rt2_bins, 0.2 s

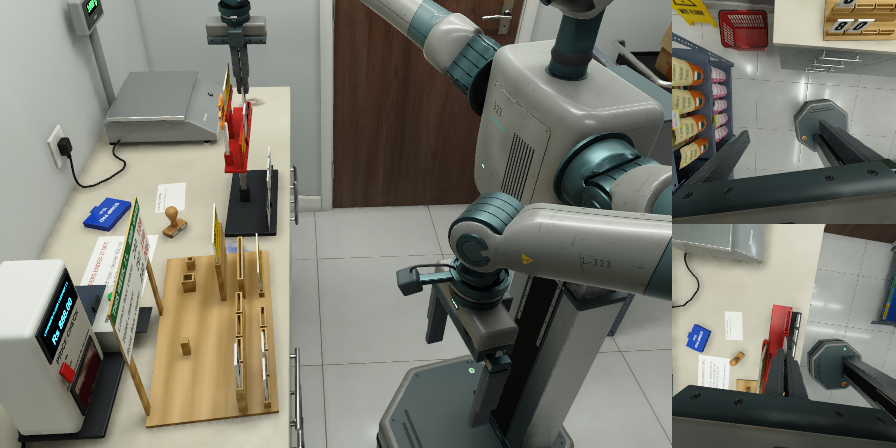R 545 -507 322, -1 -5 -100, -98 21 0, 3. L 385 352 285, 0 0 -100, 0 -100 0, 128. Base. Camera 674 746 937, -21 -73 -64, -96 27 1

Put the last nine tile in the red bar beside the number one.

0 128 128 128 128 128 128 255 128 128 128 128 128 128 0 128 128 128
